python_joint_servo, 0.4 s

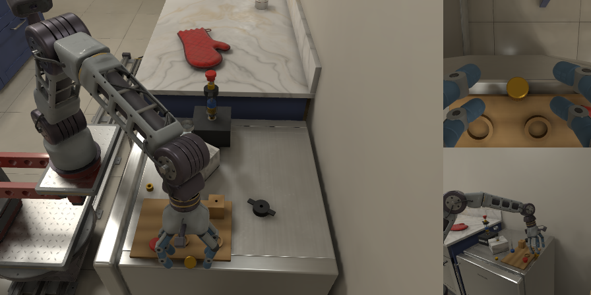R joints 40 30 81 -12 61 144, 787 -457 65, 1 -24 -97, -100 -2 0, 64, tips 18 -40 146, 18 40 147, -18 40 147, -18 -40 147. Torso joints 222. Base. Camera 872 -805 746, -3 71 -70, 100 4 0
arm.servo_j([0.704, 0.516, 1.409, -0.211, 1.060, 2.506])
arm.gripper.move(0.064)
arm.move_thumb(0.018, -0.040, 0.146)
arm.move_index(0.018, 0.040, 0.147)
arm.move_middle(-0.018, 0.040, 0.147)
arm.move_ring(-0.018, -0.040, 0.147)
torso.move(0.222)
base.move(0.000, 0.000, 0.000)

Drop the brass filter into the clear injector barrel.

arm.servo_j([0.714, 0.553, 1.438, -0.222, 0.999, 2.541])
arm.gripper.move(0.034)
arm.move_thumb(0.018, -0.028, 0.146)
arm.move_index(0.018, 0.026, 0.145)
arm.move_middle(-0.018, 0.026, 0.145)
arm.move_ring(-0.018, -0.026, 0.145)
